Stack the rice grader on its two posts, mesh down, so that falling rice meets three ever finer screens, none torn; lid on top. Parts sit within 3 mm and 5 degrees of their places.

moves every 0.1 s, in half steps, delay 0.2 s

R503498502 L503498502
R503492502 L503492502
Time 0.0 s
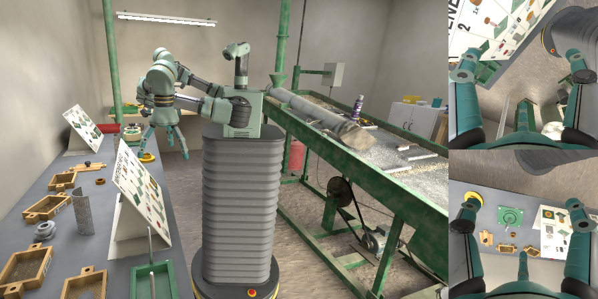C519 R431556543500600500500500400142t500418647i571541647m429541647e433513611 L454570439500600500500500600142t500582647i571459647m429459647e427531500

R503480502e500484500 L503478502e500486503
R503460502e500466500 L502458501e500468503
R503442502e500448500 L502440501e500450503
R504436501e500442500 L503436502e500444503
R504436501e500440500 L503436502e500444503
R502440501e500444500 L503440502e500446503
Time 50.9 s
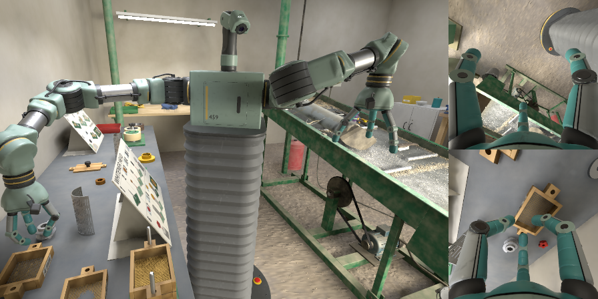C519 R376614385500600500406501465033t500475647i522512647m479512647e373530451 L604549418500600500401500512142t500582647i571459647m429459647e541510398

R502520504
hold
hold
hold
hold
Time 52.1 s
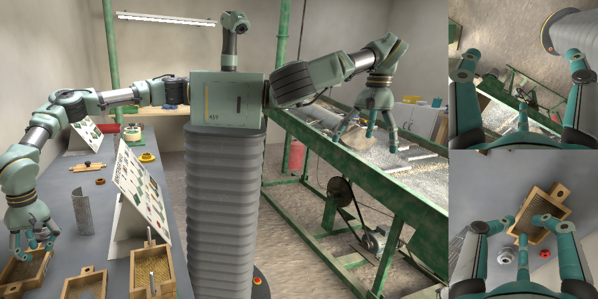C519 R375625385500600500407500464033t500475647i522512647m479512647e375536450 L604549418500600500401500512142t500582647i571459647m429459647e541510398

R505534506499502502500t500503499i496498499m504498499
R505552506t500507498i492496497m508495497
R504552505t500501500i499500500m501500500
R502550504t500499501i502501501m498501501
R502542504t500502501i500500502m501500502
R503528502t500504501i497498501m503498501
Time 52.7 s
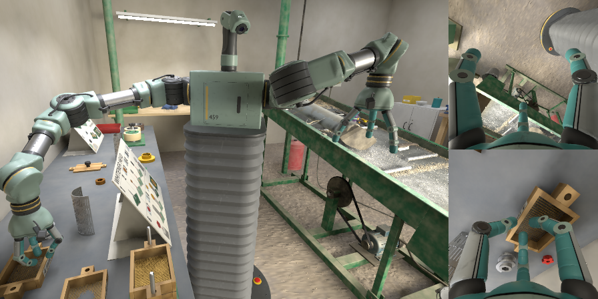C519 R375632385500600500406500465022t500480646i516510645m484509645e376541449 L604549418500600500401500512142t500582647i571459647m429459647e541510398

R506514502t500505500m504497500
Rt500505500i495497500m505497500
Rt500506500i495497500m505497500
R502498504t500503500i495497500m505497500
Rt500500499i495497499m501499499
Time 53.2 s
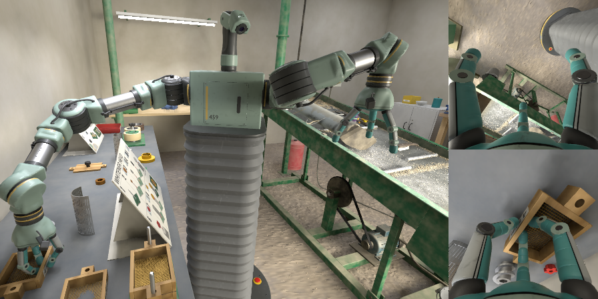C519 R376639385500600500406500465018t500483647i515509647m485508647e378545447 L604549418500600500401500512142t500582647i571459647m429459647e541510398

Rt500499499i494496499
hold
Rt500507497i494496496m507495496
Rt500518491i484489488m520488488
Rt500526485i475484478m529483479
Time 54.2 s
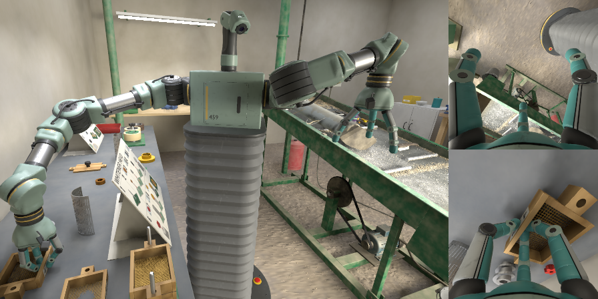C519 R376639386500600500406500465003t500487646i505505645m495506644e378545448 L604549418500600500401500512142t500582647i571459647m429459647e541510398

R503474502t500525484m525483478
R502448501
R502416501
R503388500
R504368501
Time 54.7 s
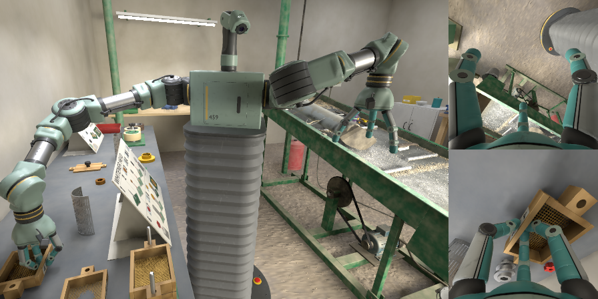C519 R376636386500600500406500465003t500487646i505505644m495506644e377543448 L604549418500600500401500512142t500582647i571459647m429459647e541510398

R511362498
R520362493
R535368484
R556380470
R575396457500502500500
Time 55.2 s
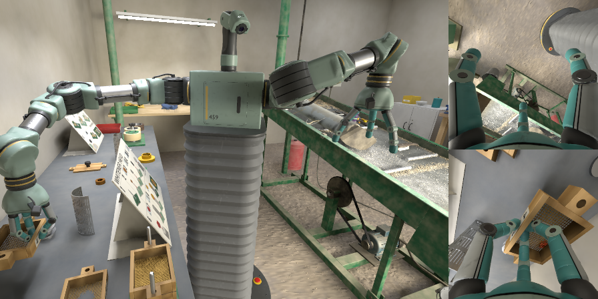C519 R377611385500600500406500465003t500487646i505506645m495506644e372529453 L604549418500600500401500512142t500582647i571459647m429459647e541510398

R595422444
R608446437500504500500
R617470435
R622486439500504500500
R625494447
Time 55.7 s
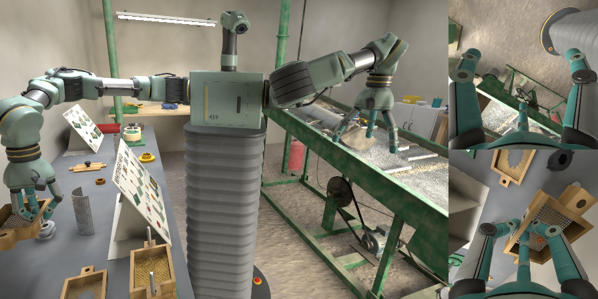C519 R392591376500600500406500466003t500487646i505505645m495506644e378519445 L604549418500600500401500512142t500582647i571459647m429459647e541510398

R631496456500504500500
R635496472
R636496483
R638496497
R639496505
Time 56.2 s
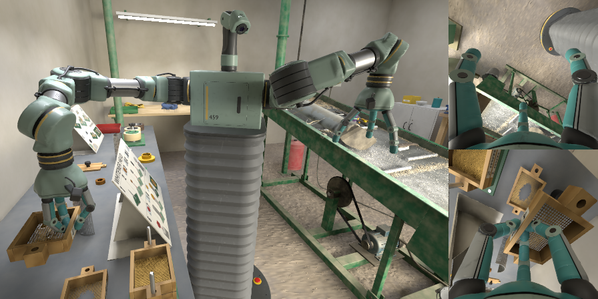C519 R419590365500600500405500468003t500487646i505505645m495506644e392518430 L604549418500600500401500512142t500582647i571459647m429459647e541510398

R638498517
R635498524500502500500
R630498531
R620496533
R599496532
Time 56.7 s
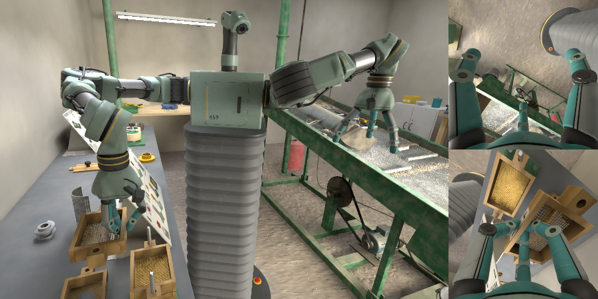C519 R448590366500600500405500469003t500487646i505505645m495506644e405518421 L605550418500600500401500512142t500582647i571459647m429459647e541510399

R572496524
R541496516
hold
hold
hold
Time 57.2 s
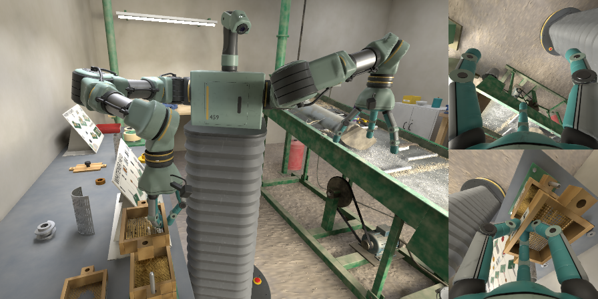C519 R467590372499600500405500469003t500487646i505505645m495506644e414518416 L605550418500600500401500512142t500582647i571459647m429459647e541510399

hold
hold
hold
R498498503
hold
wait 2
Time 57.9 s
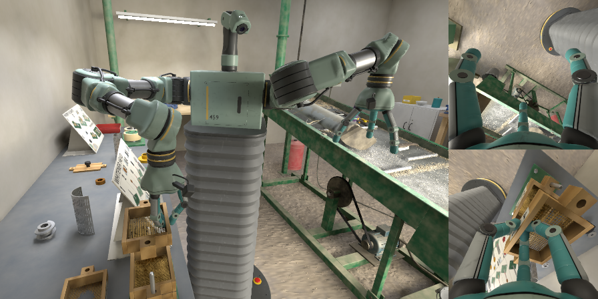C519 R468590372500600500405500469003t500487646i505505645m495506644e414518416 L605550418500600500401500512142t500582647i571459647m429459647e541510399

R502516497500498503500
R506536492
R508548493
R505546496499498502500
R501536498
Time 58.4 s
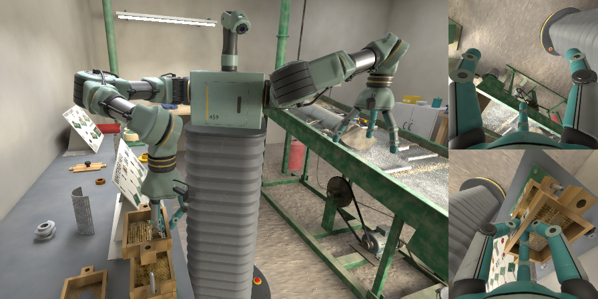C519 R468594371499600501405499469003t500487646i505505645m495506644e415520415 L605549418500600500401500512142t500582647i571459647m429459647e541510398

R500528503
R499524504
R499522504
R498516503
R496510502
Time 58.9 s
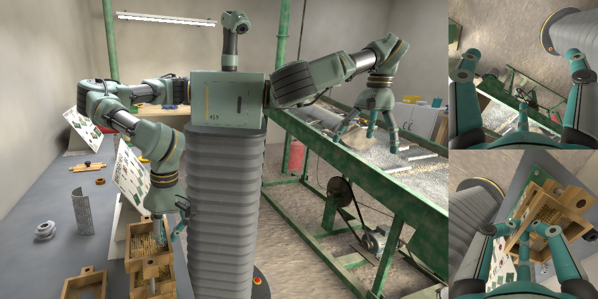C519 R469601370498600500405498468003t500487646i505505644m495505644e417525415 L605550418500600500401500512142t500582647i571459647m429459647e541510398

hold
hold
hold
R498512503
R496530502501500498500
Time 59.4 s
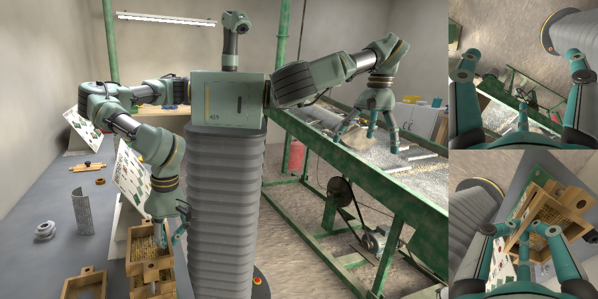C519 R469604370498600500405498468003t500487646i505505644m495505644e417527414 L605550418500600500401500512142t500582647i571459647m429459647e541510398

R496544502
R496548502500500497500
R496542502
R496530502
R496516502
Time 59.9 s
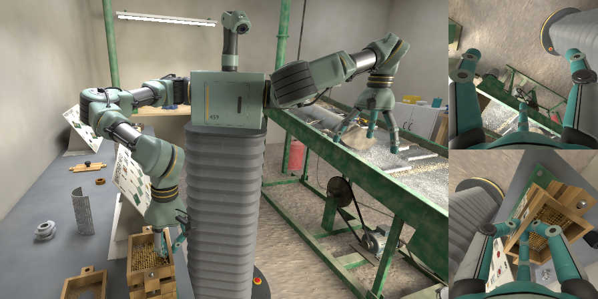C519 R469611370499600501405500468003t500487646i505505644m495505644e417531414 L605550418500600500401500512142t500582647i571459647m429459647e541510399

hold
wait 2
R496500502t500520489i480487484m519487485
Rt500507497i493495496m507495496
Rt500499500i501500500m499500500
R496494502t500498500i502501500m498501500
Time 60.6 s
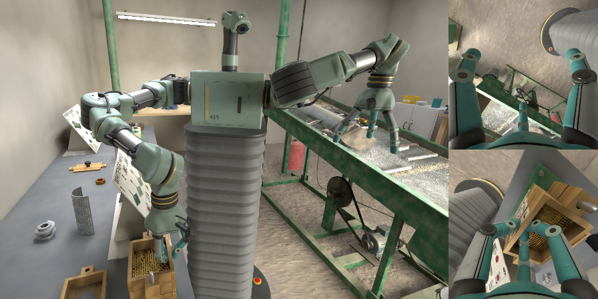C519 R469614370500600500405500468003t500486646i505506645m495505644e417534414 L605550418500600500401500512142t500582647i571459647m429459647e541510399

R498480503t500497500i503502500m497502500
R498456503t500497499i503502499m497502499
R500426503t500490499i511506501m489506501
R500400503t500489499i512505501m488505502
R502384504t500494500m489504502
R500374503t500500501i506502501
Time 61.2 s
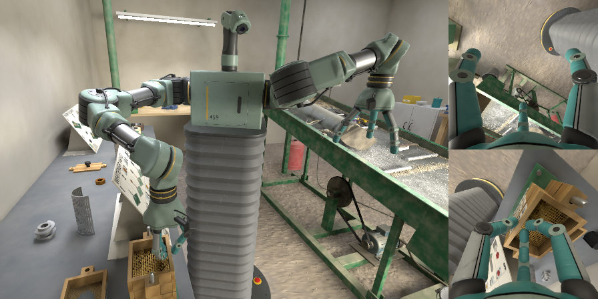C519 R468609370500600500405500468015t500480646i510508645m490508644e417530415 L605550418500600500401500512142t500582647i571459647m429459647e541510398

R500372503m497501501
R499372502
R500378503t500501500
R500386503i501500500m499500500
R499408504
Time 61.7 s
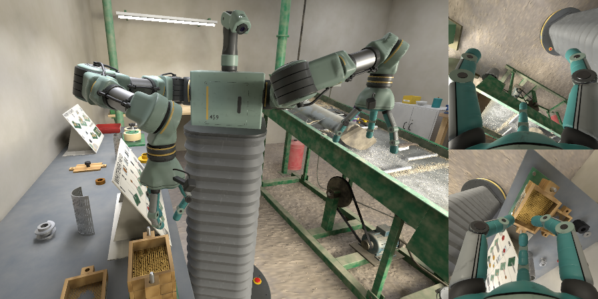C519 R468583370500600500405500468033t500475647i521512646m479512646e416514416 L605550418500600500401500512142t500582647i571459647m429459647e541510398

R499432504
R498460503
hold
R499494502
hold
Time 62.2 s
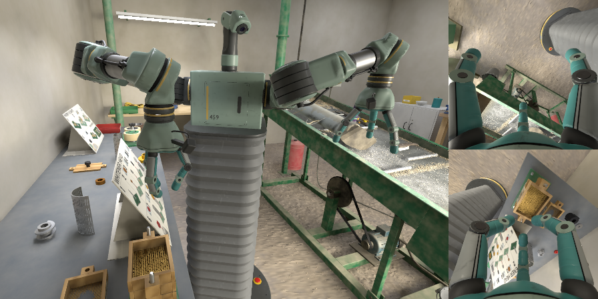C519 R468565370500600500405500468034t500475647i521512646m478512647e416502418 L605550418500600500401500512142t500582647i571459647m429459647e541510398

hold
hold
B500500499
B496497493
B488492481
B478485467
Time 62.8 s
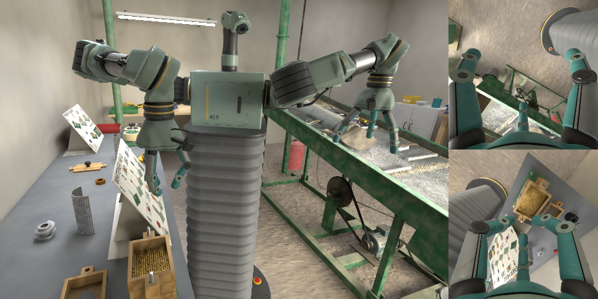C519 R468565370500600500405500468034t500475647i521512646m478512647e417502418 L605550418500600500401500512142t500582647i571459647m429459647e541510398

B469480454
B461475442
B455471432
B450468424
B447467420
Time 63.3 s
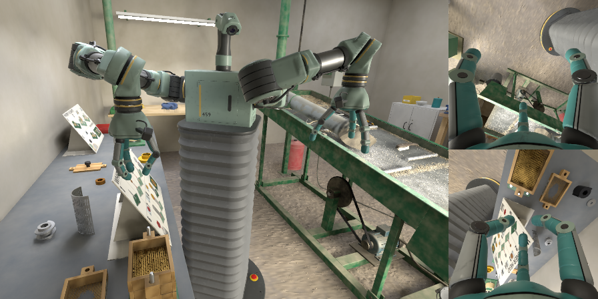C519 R442565392500600500402500482034t500475647i521512646m478512647e400501443 L584550419500600500403500526142t500582647i571459647m429459647e522509408

R506510469 L507510465 B502500501
L512518454
hold
hold
hold
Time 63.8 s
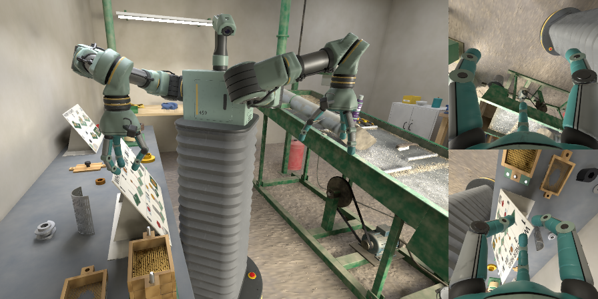C519 R437566395499600501401500485034t500475647i521512646m478512647e395502454 L580551417500600501404499529142t500582647i571459647m429459647e513511412

R490492520 L491490521
hold
hold
hold
hold
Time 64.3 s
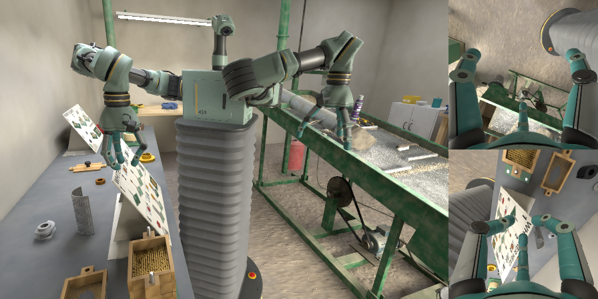C519 R435564399500600500401500485034t500475647i521512646m478512647e394502455 L579549421500600500404500529142t500582647i571459647m429459647e513510413

hold
hold
hold
hold
hold
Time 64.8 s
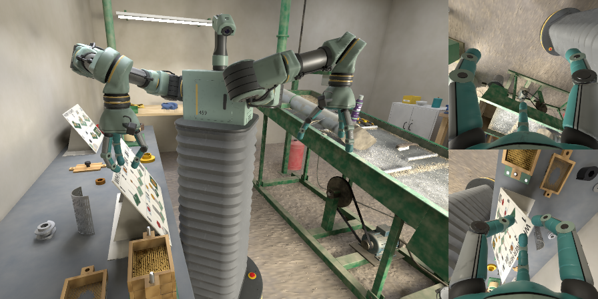C519 R436565398500600500401500485034t500475647i521512646m478512647e394502455 L579550420500600500404500529142t500582647i571459647m429459647e513510413

hold
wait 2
B496501499
B485503495
B470505489
B461507486
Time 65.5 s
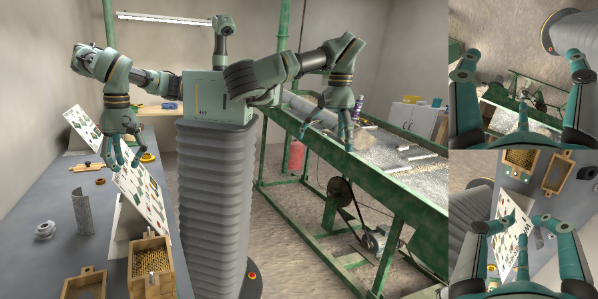C519 R436565398500600500401500485034t500475647i521512646m478512647e394502455 L579550420500600500404500529142t500582647i571459647m429459647e513510413

B463507487
B476504492
B488499494
B489491490
B480481479
